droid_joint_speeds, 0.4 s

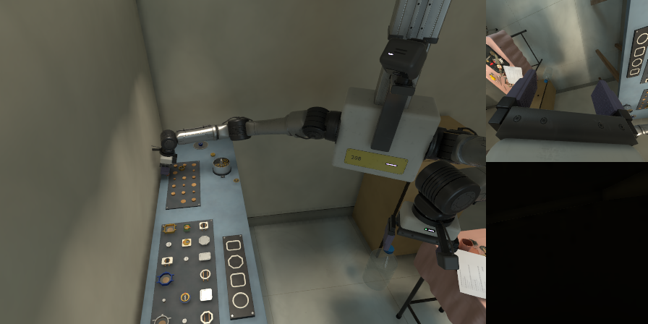R joints -32 65 50 54 61 -75 9, 180 -899 35, 12 -22 -97, -88 -48 0, 25. L joints 117 16 -100 71 -65 97 -125, 580 61 386, 0 0 -100, 0 -100 0, 94. Torso joints 339. Camera 1078 -129 914, -74 -30 -60, -36 93 -1

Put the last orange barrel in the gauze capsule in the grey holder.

[0.09, 0.00, -0.12, -0.08, 0.01, 0.07, -0.03, 0.86, 0.00, 0.00, 0.00, 0.00, 0.00, 0.00, 0.00, 0.00, 0.000]
